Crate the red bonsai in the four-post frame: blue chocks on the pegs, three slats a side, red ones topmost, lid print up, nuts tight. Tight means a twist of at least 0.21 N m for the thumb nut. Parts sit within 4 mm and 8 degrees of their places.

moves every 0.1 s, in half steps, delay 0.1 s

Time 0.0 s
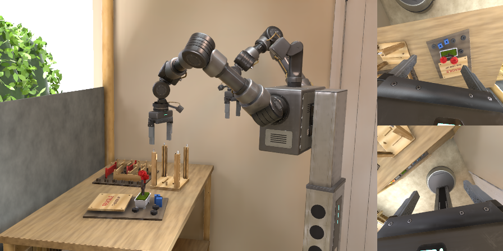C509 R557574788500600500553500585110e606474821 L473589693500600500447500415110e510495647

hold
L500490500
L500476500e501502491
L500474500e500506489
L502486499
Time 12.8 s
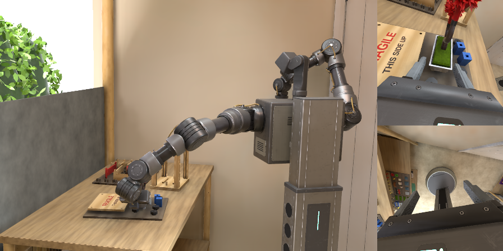C509 R624589819500600500597500523110e682489808 L454649677511550586599499488068e504572649

L500498500500500500460
L500498500500500500460
L500500500500500500460
L500500500500500500460
L500500500500500500490
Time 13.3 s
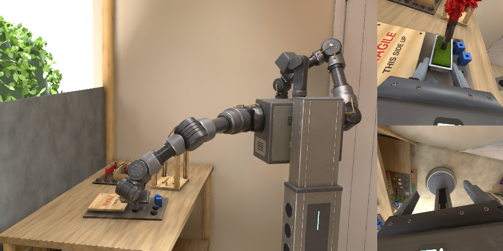C509 R624589819500600500597500523110e682489808 L454649677511550586599499488050e504572649

L500500500500500500490
L500500500500500500490
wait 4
L501472502
L504446511
L516444541501504502500
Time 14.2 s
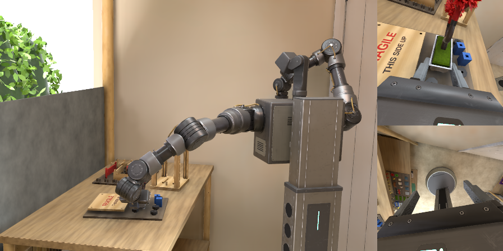C509 R623589819500600500597500523110e682489808 L454646677511551586599499488049e506568648

L526458576503506501500
L532472601502508499500e522482485
L532480608502508499500e521494488
L534484611502510499500e515504488
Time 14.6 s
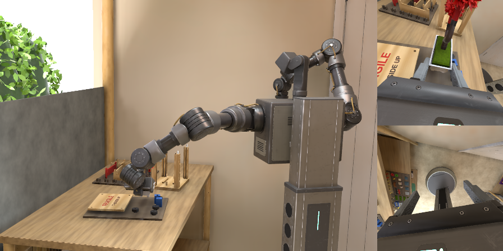C509 R624589819500600500597500523110e682489808 L459638693514551585599500484049e511562645

L535484609502508499500e511506494
L535484609502508499500e503512497
L533486605502508499500
L528494596
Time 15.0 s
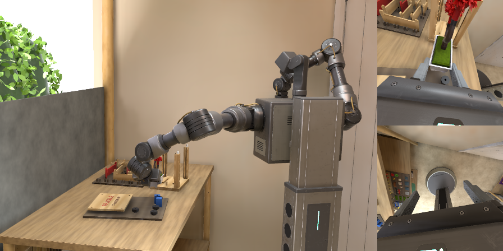C509 R624589819500600500597500523110e682489808 L466636715519551584598499478049e511564644

L522498586503504501500
L518506576
L518510575
L519510574e483538511
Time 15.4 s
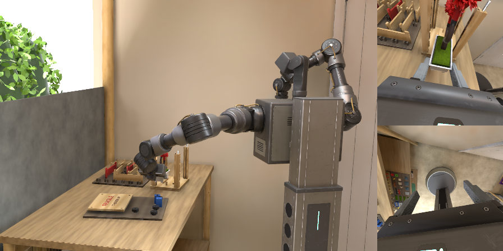C509 R624589819500600500597500523110e682489808 L470636730521551583597500476049e509567645

L519510574
L519510574
L518510570
L516508565502500499500
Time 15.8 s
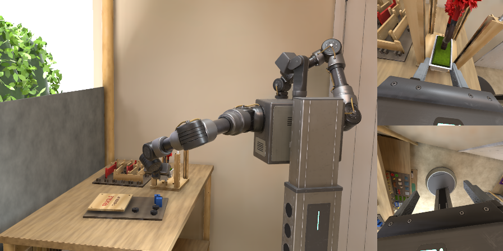C509 R624589819500600500597500523110e682489808 L474639747521551583597500476049e504575650

L514504553
L509502531
hold
hold
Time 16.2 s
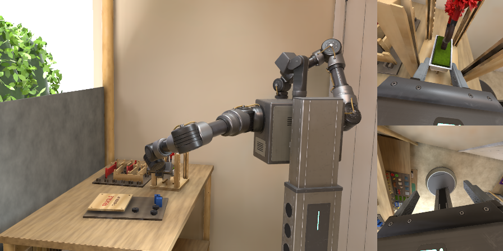C509 R624589819500600500597500523110e682489808 L477640756521551584597500476049e501577652

hold
L500498500
L501500502
L505508513502500499500
